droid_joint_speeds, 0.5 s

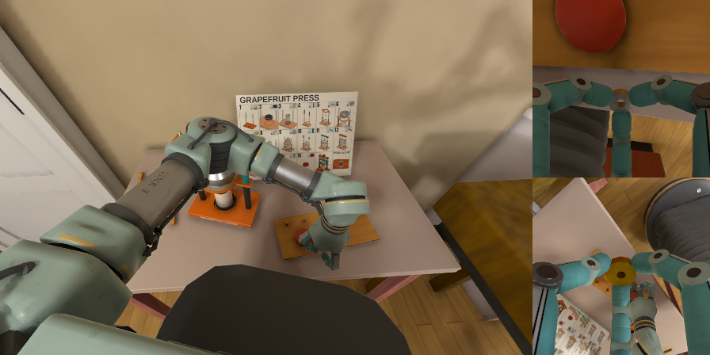R joints 127 73 -95 121 -118 140 49, 336 -369 337, 1 0 -100, -65 76 0, 22, tips 0 -19 146, 17 9 145, -17 9 146. L joints 83 0 -103 102 -129 94 42, 371 -84 40, 0 0 -100, 83 -55 0, 16, tips 0 16 132, 14 -8 132, -13 -8 132. Torso joints 326. Base. Camera 103 12 600, 67 14 -73, 20 -98 0

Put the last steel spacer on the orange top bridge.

[0.00, 0.01, 0.00, 0.00, 0.00, 0.00, -0.01, 0.95, 0.000, 0.000, 0.000, 0.000, 0.000, 0.000, 0.000, 0.000, 0.000, 0.37, 0.50, 0.20, 0.36, 0.30, 0.21, -0.21, 0.99, 0.000, 0.000, 0.000, 0.000, 0.000, 0.000, 0.000, 0.000, 0.000, 0.000, 0.000, 0.000, 0.000]
